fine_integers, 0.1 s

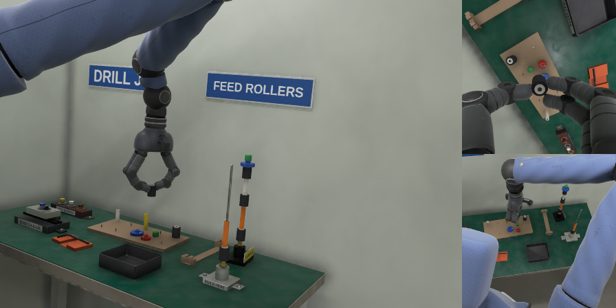R 581 143 153, 0 1 -100, -100 -9 0, 16, tips 0 -20 158, 15 19 160, -15 17 159. Camera 221 -1060 441, 44 89 -13, 90 -43 9
58099,14303,15267,-23078,21137,117,1607,0,-2045,15768,1517,1934,16030,-1517,1689,15894

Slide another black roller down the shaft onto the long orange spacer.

59105,10006,18225,-23179,21196,88,1322,0,-1918,15749,1517,1663,15945,-1517,1706,15904
